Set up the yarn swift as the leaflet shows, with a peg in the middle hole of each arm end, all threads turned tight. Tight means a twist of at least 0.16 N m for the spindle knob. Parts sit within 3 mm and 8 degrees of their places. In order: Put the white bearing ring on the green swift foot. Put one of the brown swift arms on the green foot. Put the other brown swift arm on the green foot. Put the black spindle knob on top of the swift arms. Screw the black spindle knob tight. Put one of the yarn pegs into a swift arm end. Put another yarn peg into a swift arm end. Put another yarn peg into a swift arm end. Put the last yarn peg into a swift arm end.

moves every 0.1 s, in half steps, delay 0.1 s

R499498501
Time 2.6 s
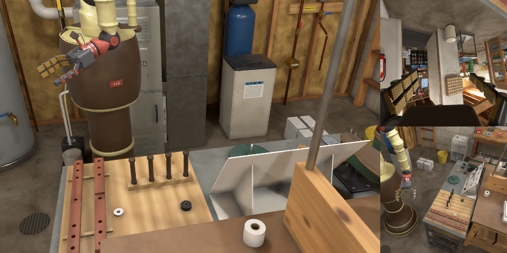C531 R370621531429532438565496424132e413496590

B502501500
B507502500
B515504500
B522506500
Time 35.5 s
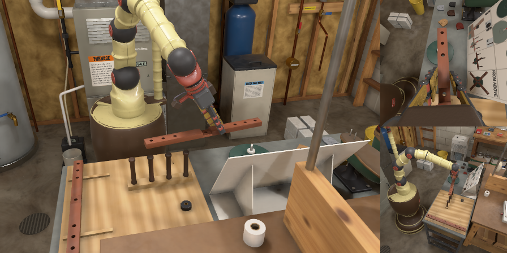C531 R523650502543588520541500409031e445562577

R598522569500454500500
R596526570500456500500
R595534569501458499500
R588540565500460497500
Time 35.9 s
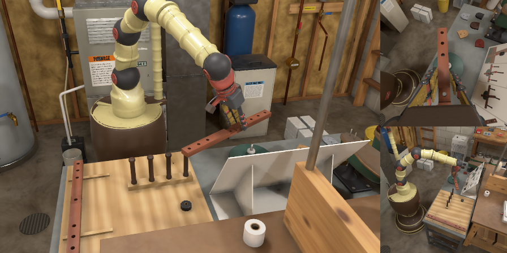C531 R543655515534588533569501427031e458567573

R577550556500468497500
R561556546500478497500
R535550530
R514536514
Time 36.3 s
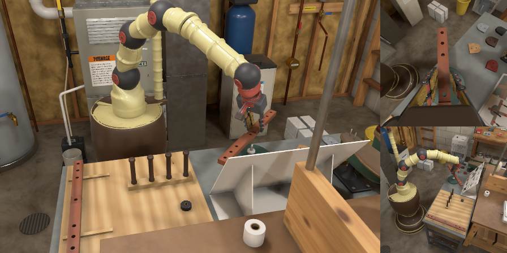C531 R560665527525588540584501446031e471575570

R500516503
hold
hold
hold
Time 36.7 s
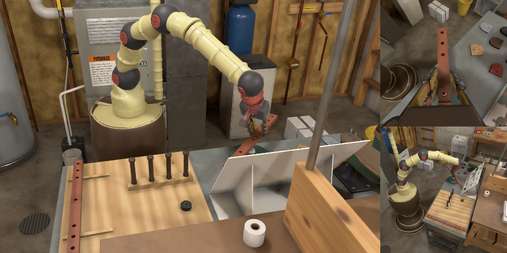C531 R562671529526588541584500446031e472577570

R499496501
hold
R497496500
R494496500
hold
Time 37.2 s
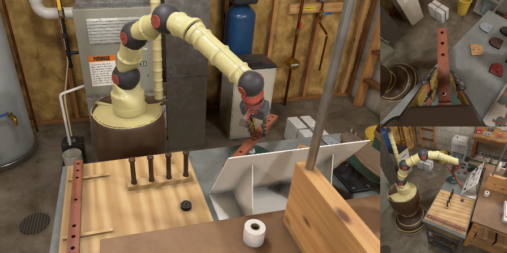C531 R563671529526588541584500446031e473577570

hold
R497496500
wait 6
R496498501
R494500500
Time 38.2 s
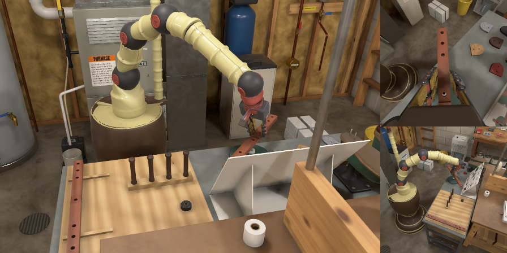C531 R562671529526588541584500446031e472577570

R494502500
R496502501
R497506503
R499506501
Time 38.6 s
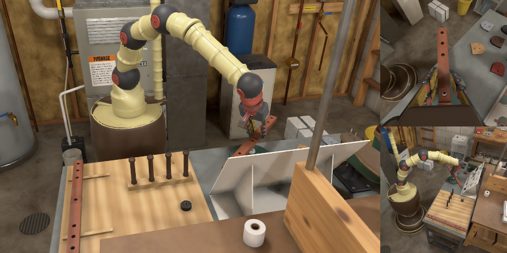C531 R562673529526588541584500446031e472577570

R497506500
R497506500
R496506501
R496506501
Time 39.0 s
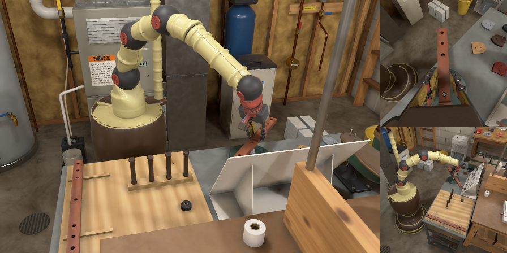C531 R562675529526588541584500446031e473578570

R497506500
R497508500
R497508500
R496508501
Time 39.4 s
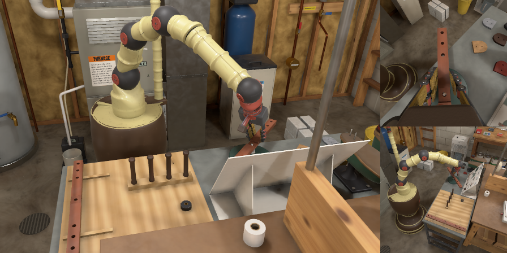C531 R562677529526588541584500446031e473579569

R496506501
R496506501
R497506500
R497506500
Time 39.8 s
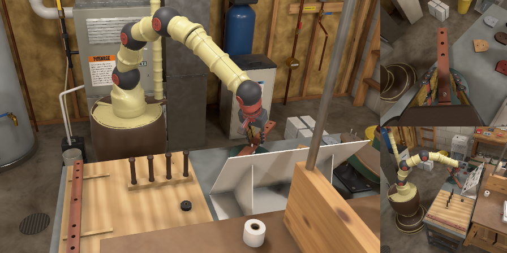C531 R562679529526588541584500446031e473579569

R497504500
R497500500
R497498500
hold
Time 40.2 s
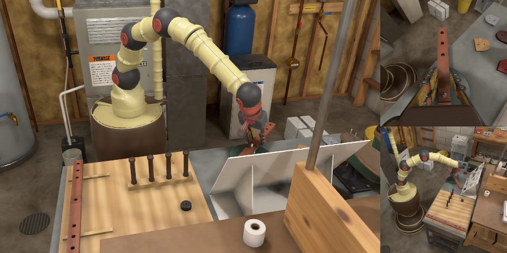C531 R562681529526588541584500446031e474580568

hold
R497496500500498500517
hold
hold
hold
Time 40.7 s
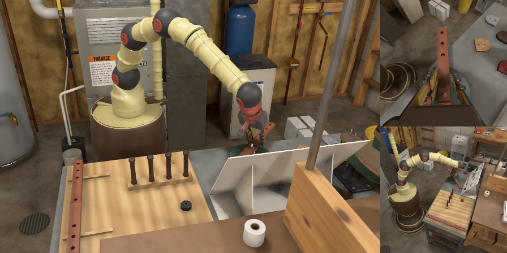C531 R562681529525588541585500447031e474580568

hold
hold
hold
hold
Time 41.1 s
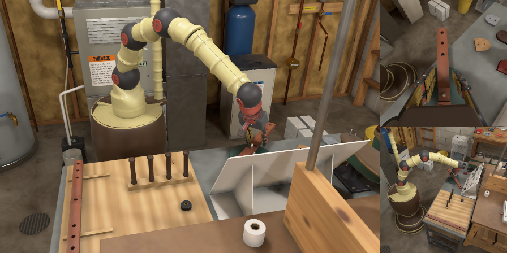C531 R562681528525588541585500447049e474580568

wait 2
R497478500
R497458500
R492440497500502500500
R482438493500506500500
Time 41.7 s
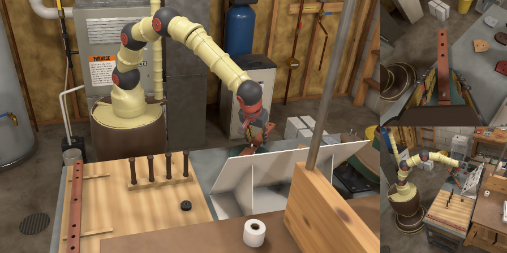C531 R562677528526588541585500447049e473579569

R457442475500514500500
R429450458500524500500
R402458442500534500500
R388460434500542500500
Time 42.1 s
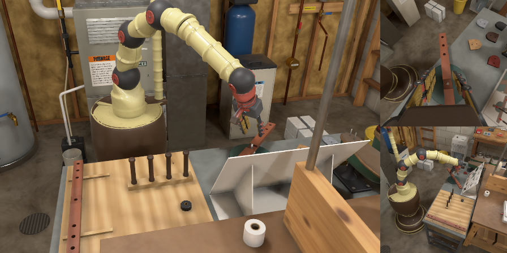C531 R554667524529588538579500439049e466573571

R384464430500548500500
R384470430500550500500
R382472428500550500500
R381474427500552503500
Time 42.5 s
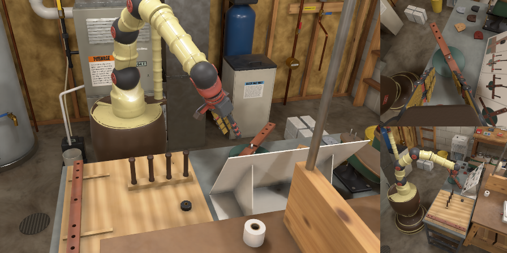C531 R531660510541587527555500417049e450565575

R381474427500556503500
R382476428500558503500
R381478427499558501500
R381480427499558501500
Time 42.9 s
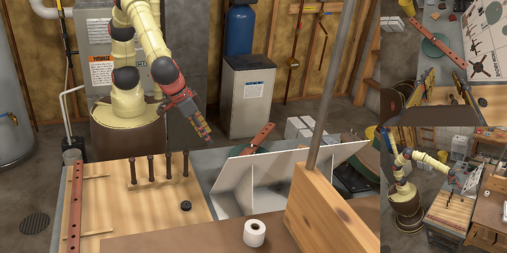C531 R507655495548587510520500402049e437560580

R379484428499558501500
R379488428500560503500
R377492428500560503500
R378496430499560501500
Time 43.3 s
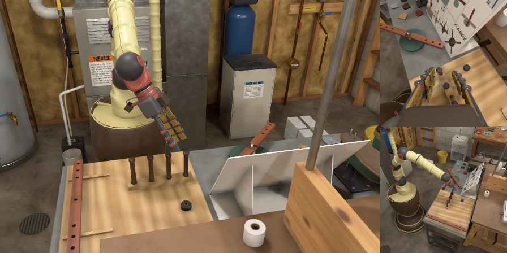C531 R483652480548587490479501402049e429557584

R375502433499560501500
R375508435499558501500
R375516435500556503500
R377524437500556503500
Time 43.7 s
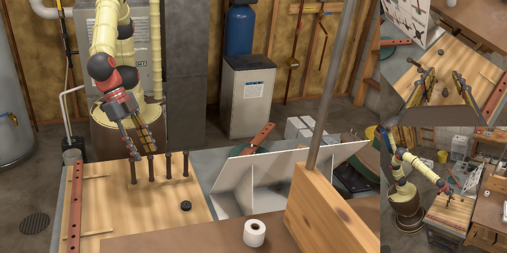C531 R458653466540587472441501419049e423557584

R377532440499554504500
R378538444497552503500
R381546447499550501500
R387554450499546501500
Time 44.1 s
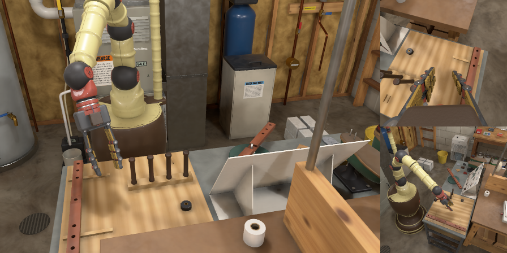C531 R432659454527588460416501446049e419559579

R405562454499540501500
R426564464499532504500
R456552476499520504500
R480538486499510501500
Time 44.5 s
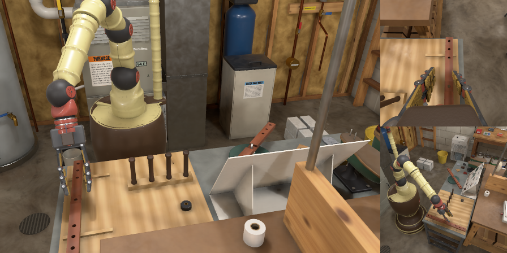C531 R412672445515588454404501472049e414564570

R496520496
hold
R501498501499500501500
hold
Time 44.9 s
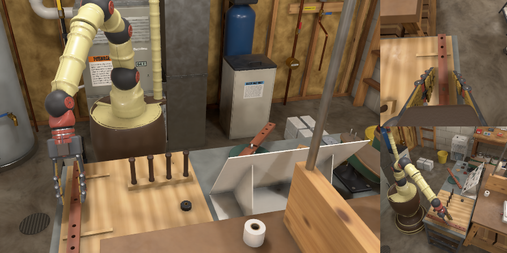C531 R409677443512587453403501476049e414567566

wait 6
R501496504
hold
R503496503
hold
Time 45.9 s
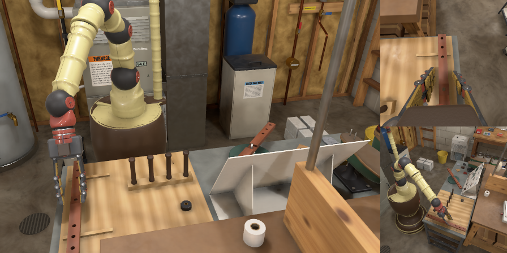C531 R410677443512587453403500476049e414567566

hold
hold
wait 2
R503504497
R506514491
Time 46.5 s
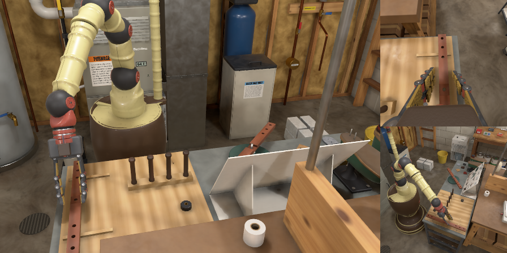C531 R410677442512587453403500476049e414567566

R506528491
R503536494
R500534500
R500524503
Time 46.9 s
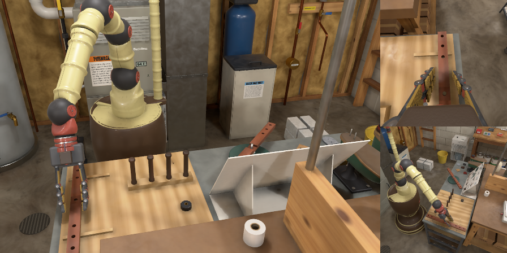C531 R411684440512588453403500476049e414569563

R500510503499500501500
hold
hold
R500496503500500500473
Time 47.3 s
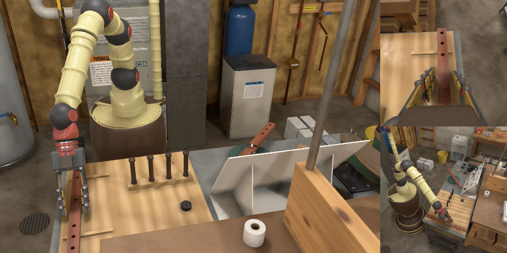C531 R410687440511587453403500476049e414571561

hold
hold
hold
hold
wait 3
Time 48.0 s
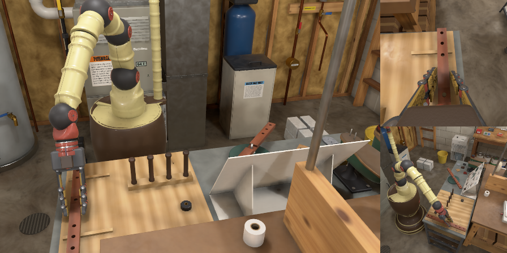C531 R410687440511588453403500476034e414571561

hold
hold
hold
hold
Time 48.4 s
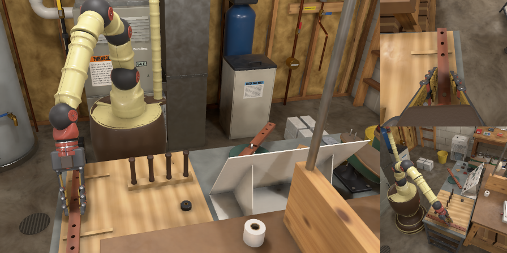C531 R410687440511587453403500476031e414571561

R503478503
R506456506500498500500
R520426514500496500500
R537410525500492500500
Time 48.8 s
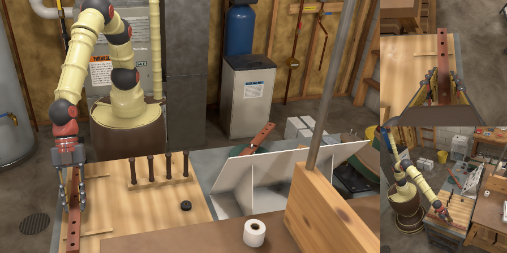C531 R411682441512587453403500475031e414569563

R560406537500490500500
R577416548501488501500
R589428552500488500500
R594434556501486499500
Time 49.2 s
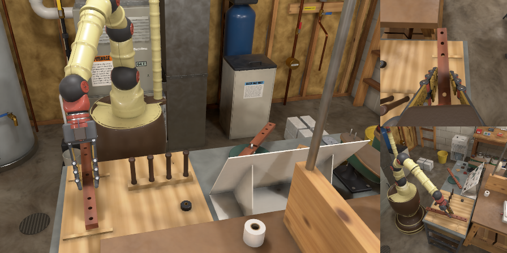C531 R424665449514587454405499469031e418561574

R598444558501484499500
R599450559501484499500
R602458559501484499500
R605460559501484499500
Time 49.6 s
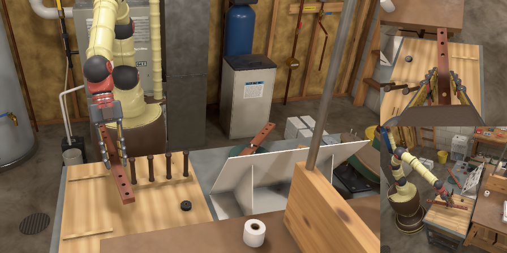C531 R443655460519587455409499460031e423556586

R608468559501484499500
R611476559501482499500
R611482559501482499500e517500523
R612486558501482499500e517502520
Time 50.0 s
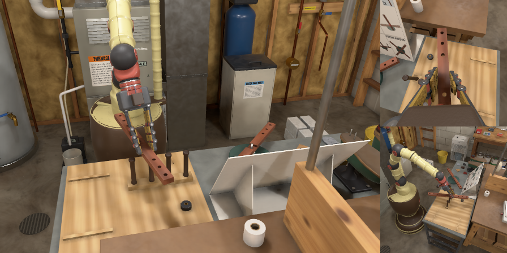C531 R465649471524587458414499450031e426553595

R612492558501482499500e518502513
R613496556501482499500e520500506
R612502555501482499500e521502498
R612506555501482499500e525504494
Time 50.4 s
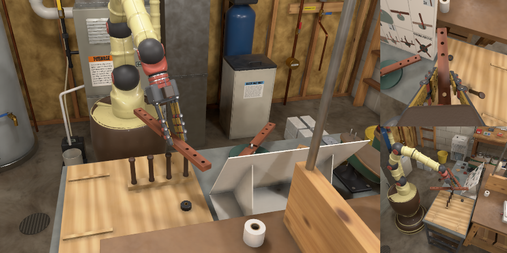C531 R488649482528588461420499440031e429553600

R612508552501482499500e527504490
R612508552500482497500e531506486
R613512550500482497500e535508484
R612514552501484499500e540512480
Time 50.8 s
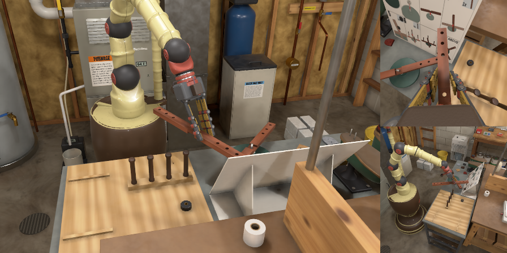C531 R511651492533588465428499431031e434553599

R612514549501484499500e545514477
R612516546501484499500e549514476
R612518546500484497500e552516476
R612522546500484497500e558520476
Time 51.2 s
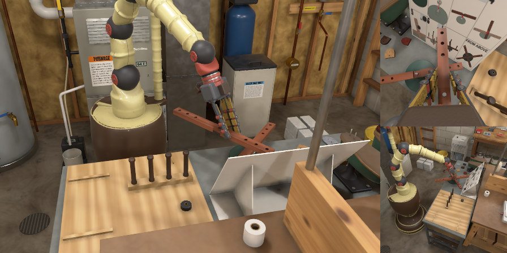C531 R534654502536588469436499424031e442555596

R609528546500486497500e561524476
R606534543501486499500e566528473
R592544538501488499500e566532473
R575550529500490497500e561532476
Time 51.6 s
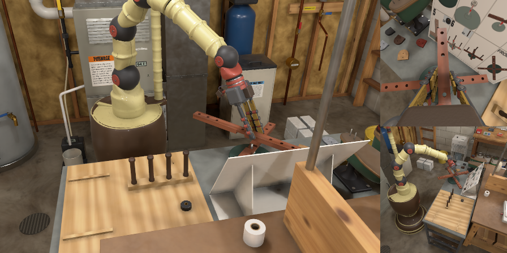C531 R556661510539588472443500418031e453559592

R545548520500494497500e545528480
R521536510e531520483
R504518504e518514487
R500504503500498500500e511508491
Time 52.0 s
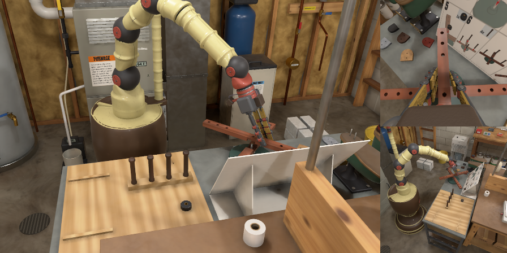C531 R565671514541588474446500416031e461564589

Re510506493
hold
hold
hold
R496496499
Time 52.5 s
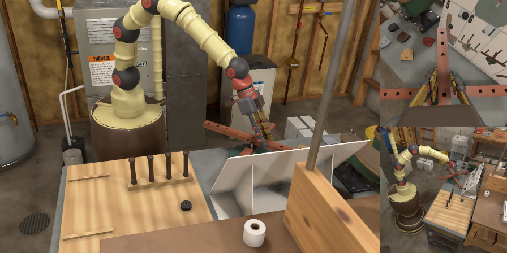C531 R566671514541588474447500415031e462564589

R494496497
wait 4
R496494501
hold
hold
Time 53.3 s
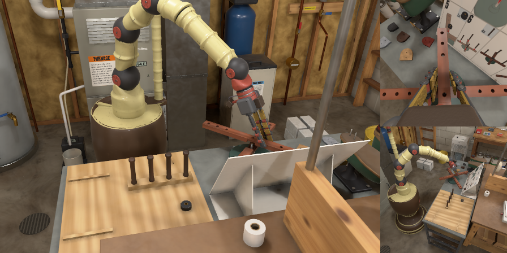C531 R565671513541588474447500415031e462564589

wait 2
R497500500
R497506500
R497508500
R497508500500502500500
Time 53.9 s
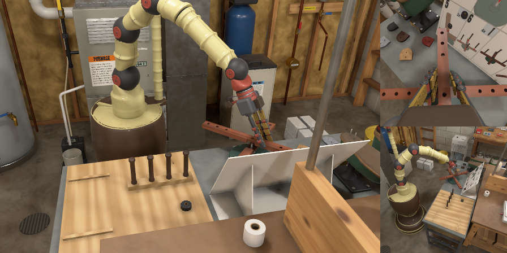C531 R565672513541588474447500415031e462564588

R496508501
R497508503
R497508503
R497506500
